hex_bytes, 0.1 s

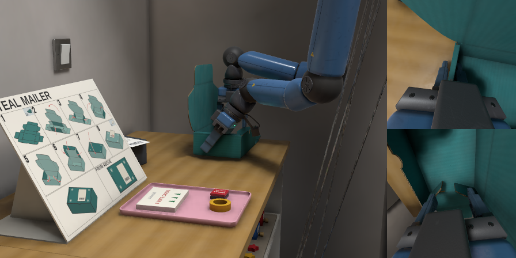R 135 323 1676, 0 100 2, -96 -1 28, 72. L 43 366 1492, -59 80 3, 27 17 95, 19. Camera 401, 0 20 98, 100 0 0

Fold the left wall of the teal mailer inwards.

8018018008008008003D07E4805825800800800E10
